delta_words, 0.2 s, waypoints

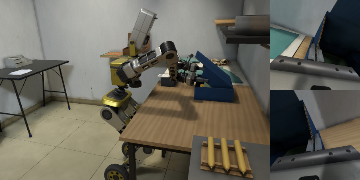R 442 413 1274, 93 5 -37, -38 9 -92, 3. L 525 412 1524, 95 16 -26, -25 -10 -96, 3. Base. Camera 1307, -1 34 94, 100 4 0

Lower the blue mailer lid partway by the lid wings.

R down 9 tipaway 1 ccw 1 tipleft 1 close 3 L down 7 tipleft 1 close 3 B500500500
